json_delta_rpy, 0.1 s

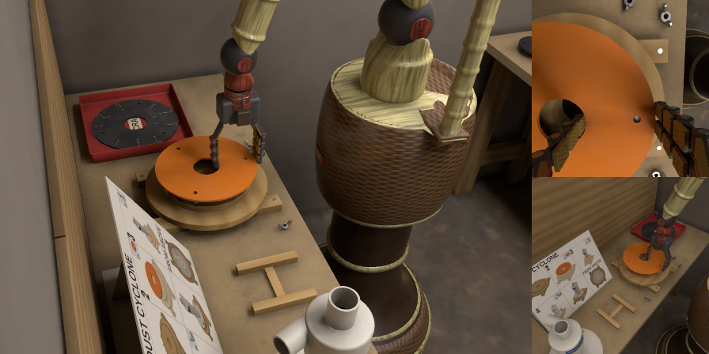R 436 48 104, 0 0 -100, -100 -10 0, 90. Camera 672 1126 992, -21 -73 -65, -97 24 5

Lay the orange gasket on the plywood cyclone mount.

{"arm": {"position": {"x": -0.3, "y": -0.3, "z": -2.7}, "grip": 0.61}}
